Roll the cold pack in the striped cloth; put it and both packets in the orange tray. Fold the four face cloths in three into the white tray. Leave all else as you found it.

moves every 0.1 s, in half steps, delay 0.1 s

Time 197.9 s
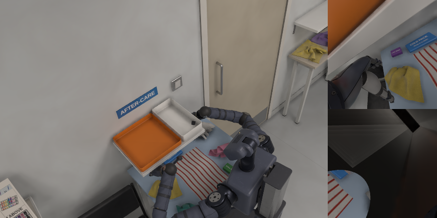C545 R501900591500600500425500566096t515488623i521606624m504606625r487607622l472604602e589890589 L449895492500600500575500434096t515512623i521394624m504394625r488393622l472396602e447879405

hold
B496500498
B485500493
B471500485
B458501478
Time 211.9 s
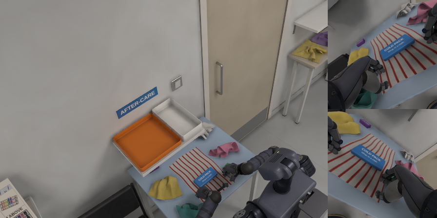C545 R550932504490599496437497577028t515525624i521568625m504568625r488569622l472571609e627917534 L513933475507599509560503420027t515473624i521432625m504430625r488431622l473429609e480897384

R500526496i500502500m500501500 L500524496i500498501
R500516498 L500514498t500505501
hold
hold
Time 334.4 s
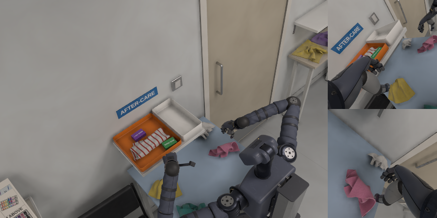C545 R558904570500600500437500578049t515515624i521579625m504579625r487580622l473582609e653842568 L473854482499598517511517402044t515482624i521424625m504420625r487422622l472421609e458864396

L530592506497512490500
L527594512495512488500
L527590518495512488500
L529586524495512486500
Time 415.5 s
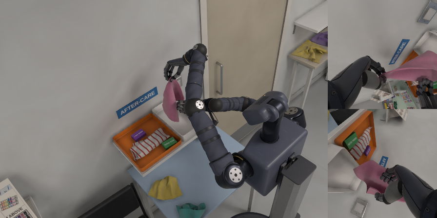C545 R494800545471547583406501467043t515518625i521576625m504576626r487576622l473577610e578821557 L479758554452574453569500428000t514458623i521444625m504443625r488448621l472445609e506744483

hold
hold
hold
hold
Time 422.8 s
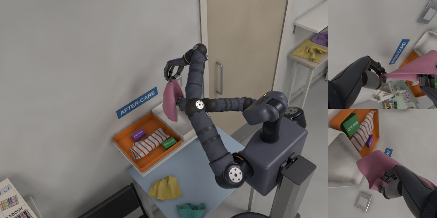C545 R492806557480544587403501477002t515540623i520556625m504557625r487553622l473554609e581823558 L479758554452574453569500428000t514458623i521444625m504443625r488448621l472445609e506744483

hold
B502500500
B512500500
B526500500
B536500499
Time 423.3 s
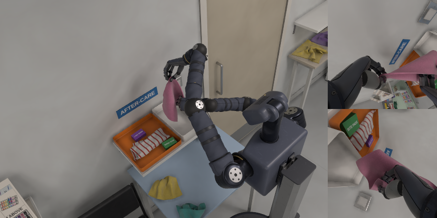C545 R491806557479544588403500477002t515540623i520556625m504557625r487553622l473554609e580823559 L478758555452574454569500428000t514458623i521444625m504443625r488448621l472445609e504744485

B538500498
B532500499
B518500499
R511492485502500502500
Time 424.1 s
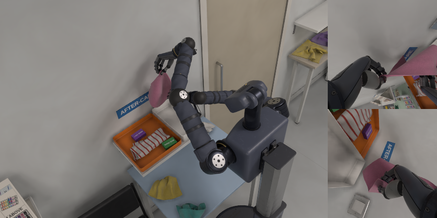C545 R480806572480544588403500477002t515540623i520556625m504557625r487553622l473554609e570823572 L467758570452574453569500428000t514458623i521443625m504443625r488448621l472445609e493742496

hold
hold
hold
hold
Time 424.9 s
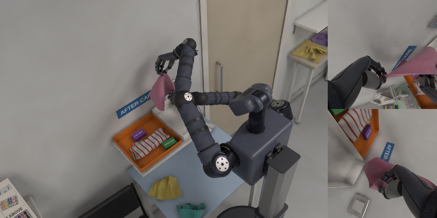C545 R480806571480543588403500477002t515540623i520556625m504557625r487553622l473554609e570823572 L468758568452574454569500428000t514458623i521444625m504443625r488448621l472445609e494744498

hold
hold
hold
hold
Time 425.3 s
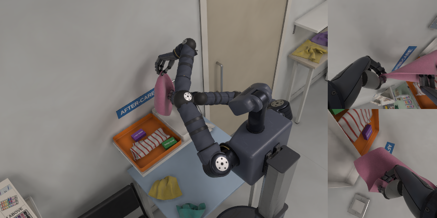C545 R480807572480544588403500477002t515540623i520556625m504557625r487553622l473554609e570823572 L466759570452574453569500428000t514458623i521444625m504443625r488448621l472445609e494744498

hold
hold
hold
hold
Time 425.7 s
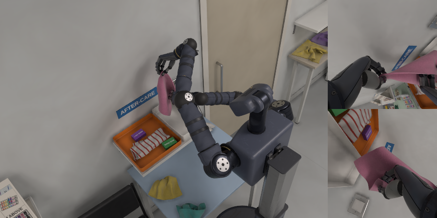C545 R480806571480544588403500477002t515540623i520556625m504557625r487553622l473554609e570823572 L467758568451574454569500428000t514458623i521444625m504443625r488448621l472445609e494744498

hold
hold
hold
hold
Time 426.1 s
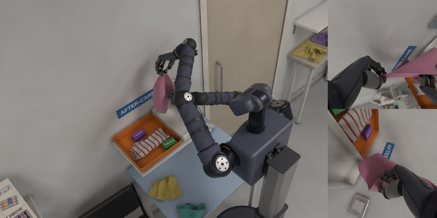C545 R480806571480544588403500477002t515540623i520556625m504557625r487553622l473554609e570823572 L467758569452574454569500428000t514458623i521444625m504443625r488448621l472445609e494744498

hold
hold
hold
hold
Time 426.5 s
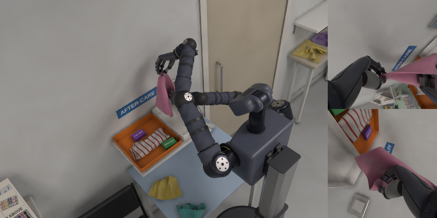C545 R480806571480544588403500477002t515540623i520556625m504557625r487553622l473554609e570823572 L467758569452574454569500428000t514458623i521444625m504443625r488448621l472445609e494744498

hold
hold
hold
hold
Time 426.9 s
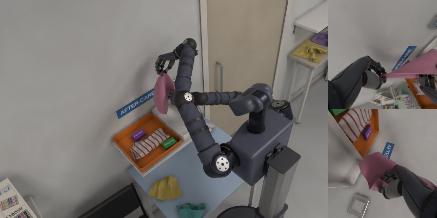C545 R480806571480544588403500477002t515540623i520556625m504557625r487553622l473554609e570823572 L467758569452574454569500428000t514458623i521444625m504443625r488448621l472445609e494744498

hold
hold
hold
hold
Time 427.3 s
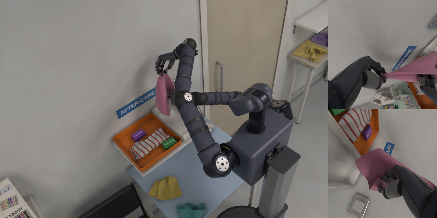C545 R480806571480544588403500477002t515540623i520556625m504557625r487553622l473554609e570823572 L467758569452574454569500428000t514458623i521444625m504443625r488448621l472445609e494744498

hold
hold
hold
hold
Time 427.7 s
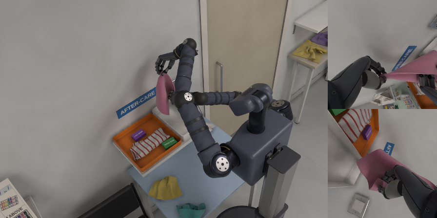C545 R480806571480544588403500477002t515540623i520556625m504557625r487553622l473554609e570823572 L467758569452574454569500428000t514458623i521444625m504443625r488448621l472445609e494744498

hold
hold
hold
hold
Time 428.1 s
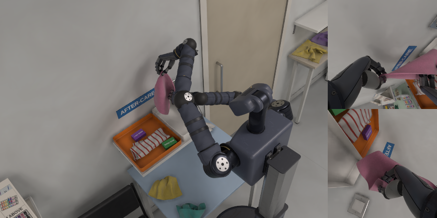C545 R480806571480544588403500477002t515540623i520556625m504557625r487553622l473554609e570823572 L467758569452574454569500428000t514458623i521444625m504443625r488448621l472445609e494744498

hold
hold
hold
hold
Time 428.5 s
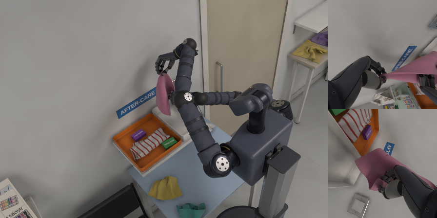C545 R480806571480544588403500477002t515540623i520556625m504557625r487553622l473554609e570823572 L467758569452574454569500428000t514458623i521444625m504443625r488448621l472445609e494744498

hold
hold
hold
hold
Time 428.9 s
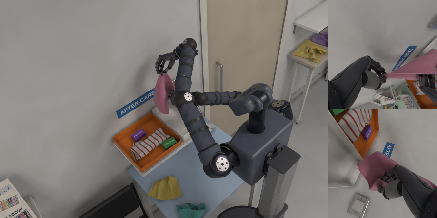C545 R480806571480544588403500477002t515540623i520556625m504557625r487553622l473554609e570823572 L467758569452574454569500428000t514458623i521444625m504443625r488448621l472445609e494744498

hold
hold
hold
hold
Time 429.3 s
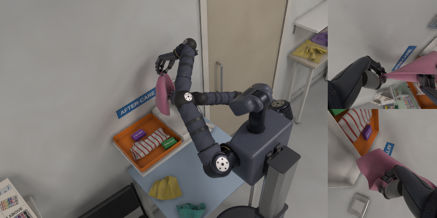C545 R480806571480544588403500477002t515540623i520556625m504557625r487553622l473554609e570823572 L467758569452574454569500428000t514458623i521444625m504443625r488448621l472445609e494744498

hold
hold
hold
hold
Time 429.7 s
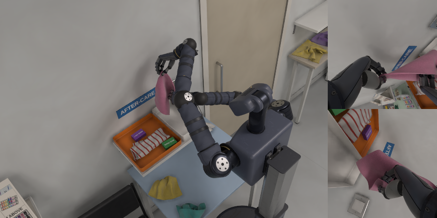C545 R480806571480544588403500477002t515540623i520556625m504557625r487553622l473554609e570823572 L467758569452574454569500428000t514458623i521444625m504443625r488448621l472445609e494744498

hold
hold
hold
hold
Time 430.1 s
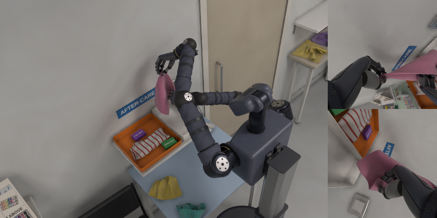C545 R480806571480544588403500477002t515540623i520556625m504557625r487553622l473554609e570823572 L467758569452574454569500428000t514458623i521444625m504443625r488448621l472445609e494744498

hold
hold
hold
hold
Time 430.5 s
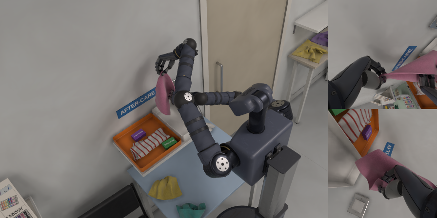C545 R480806571480544588403500477002t515540623i520556625m504557625r487553622l473554609e570823572 L467758569452574454569500428000t514458623i521444625m504443625r488448621l472445609e494744498

hold
hold
hold
hold
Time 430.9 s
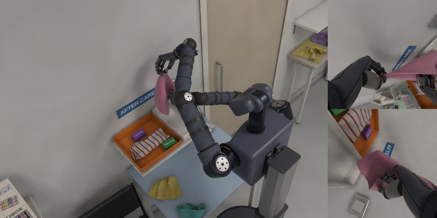C545 R480806571480544588403500477002t515540623i520556625m504557625r487553622l473554609e570823572 L467758569452574454569500428000t514458623i521444625m504443625r488448621l472445609e494744498

hold
hold
hold
hold
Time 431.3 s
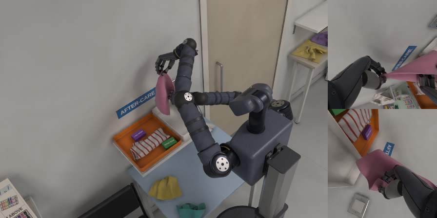C545 R480806571480544588403500477002t515540623i520556625m504557625r487553622l473554609e570823572 L467758569452574454569500428000t514458623i521444625m504443625r488448621l472445609e494744498

hold
hold
hold
hold
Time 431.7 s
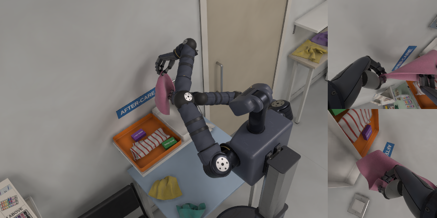C545 R480806571480544588403500477002t515540623i520556625m504557625r487553622l473554609e570823572 L467758569452574454569500428000t514458623i521444625m504443625r488448621l472445609e494744498

hold
hold
hold
hold
hold
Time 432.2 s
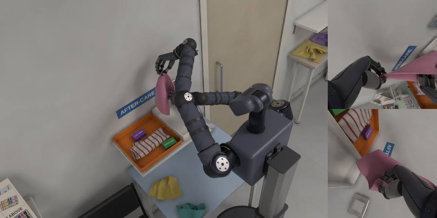C545 R480806571480544588403500477002t515540623i520556625m504557625r487553622l473554609e570823572 L467758569452574454569500428000t514458623i521444625m504443625r488448621l472445609e494744498

hold
hold
hold
hold
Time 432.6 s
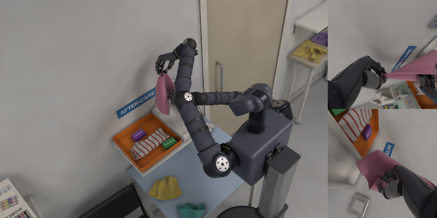C545 R480806571480544588403500477002t515540623i520556625m504557625r487553622l473554609e570823572 L467758569452574454569500428000t514458623i521444625m504443625r488448621l472445609e494744498

hold
hold
hold
hold
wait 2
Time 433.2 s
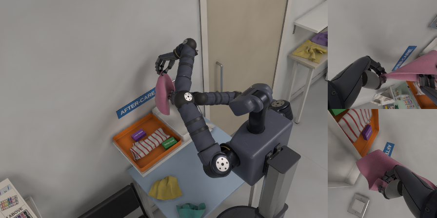C545 R480806571480544588403500477002t515540623i520556625m504557625r487553622l473554609e570823572 L467758569452574454569500428000t514458623i521444625m504443625r488448621l472445609e494744498

hold
L500500498500504500500
L502500498500510500500
R502500498 L500500498498520502500
R502498498498500500500 L500500496498528502500
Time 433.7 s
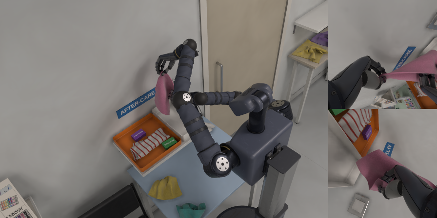C545 R480806571480544588403500477002t515540623i520556625m504557625r487553622l473554609e570823572 L467758569449574456565500424000t514458623i521443625m504443625r488448621l472445609e492743497

R502498498 L500500496500532502500
R504498496498500500500 L502500496500532502500
R506498496496498500500 L502500496500532500500
R508498497496498498500 L502500498498534500500
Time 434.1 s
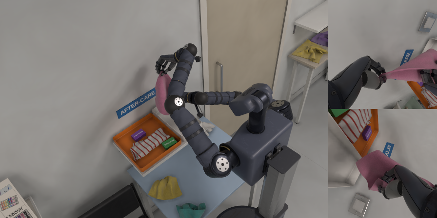C545 R481806571479545587403500477002t515540623i520556625m504557625r487553622l473554609e570823572 L467759569438572469545500411000t515458623i521443625m504443625r488448621l472445609e484742490

R508498497496498498500 L502502498498534500500
R508496497494498500500 L500502498500532500500e464500466
R508496495494498500500 L498502498502532500500
R508496495494498498500 L500500498500532500500
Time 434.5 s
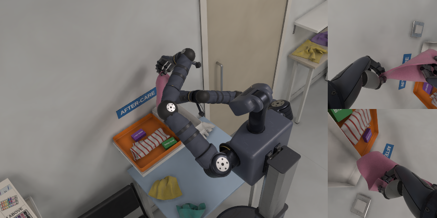C545 R483806570478549585403500475002t515540623i520556625m504557625r487553622l473554609e571823572 L467759569432572485521500402000t515457623i521443625m504443625r488448621l472445609e475742482

R508496495494498498500 L500502498500532500500
R510494495494498500500 L498502498500534500500
R512494495494498500500e504494506 L498502500500534498500
R514494493492498497500e505486510 L498502500500534498500
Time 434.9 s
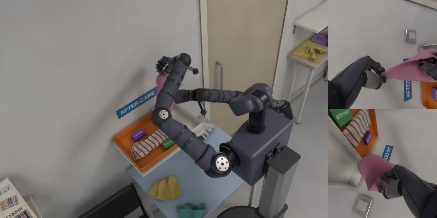C545 R485805569477553582404500474002t515540623i520556625m504557625r487553622l473554609e571823573 L467759570430572503496500400000t515457623i521443625m504443625r488448621l472445609e468745476

R517494491492498497500e509482515 L498504502500534498500
R521490491492496497500e511478515 L496506504500536498500
R525490490490494497500e519478519 L496508506498536496500
R527488490486494497500e521472521 L496508508498536494500
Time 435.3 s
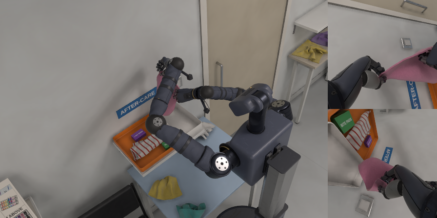C545 R489803567476558578404500471002t515541623i520556625m504557625r487553622l473554609e573820576 L466760571435573521470500405000t515457623i521443625m504443625r488448621l472445609e461750470

R527488488486494495500e513478515 L495510512498534494500
R527486488486494495500 L495510514498534494500
R525484486484494495500 L495512514496532494500
R521484485484494493500 L495514514494530494500
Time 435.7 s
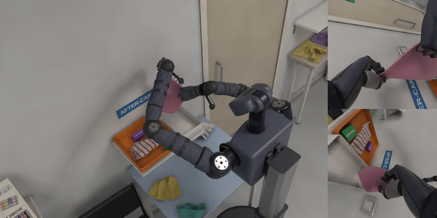C545 R495801564475566571406500467002t515541623i520557625m504557625r487553622l473554609e576816579 L466763574445576535446500416000t515457623i521443625m504443625r488448621l472445609e457756469

R517484487484494493500 L497516516494528494500
R515484487482492493500 L497518516496526494500
R513482489478492493500 L501522520494524494500e503518518
R511480489477494490500e494476504 L502528524490522493500
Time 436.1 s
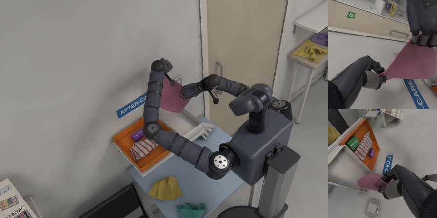C545 R498798560475576560408500461001t516541623i520557625m504557625r487553622l473554609e576814579 L465767578457580543430501429000t516457623i521443625m504444625r488448621l472445609e456762472

R509478491475494488500e503464512 L506536528489520491500
R508476493473494488500e507456514 L508546533489518489500
R506474492469492486500e509452515 L512550535487516489500
R505474490467492486500e509450513 L512554537485516489500
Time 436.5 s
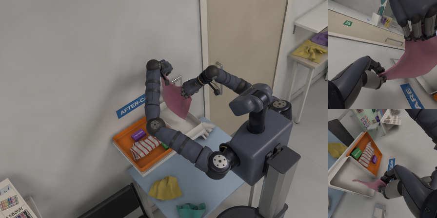C545 R500793558480588543410500457001t516541623i520557625m504557625r487553622l473554609e576807581 L467775584469586541420500440000t516457623i521443625m504444625r488448621l472445609e459766480

R503476490469494486500e502462506 L512552537485514491500
R501478492475494486500e496468502 L512546533484510493500
R500484494481494491500e500478502 L511534521488506493500
R500490496488498495500e502482502 L505520512494504496500
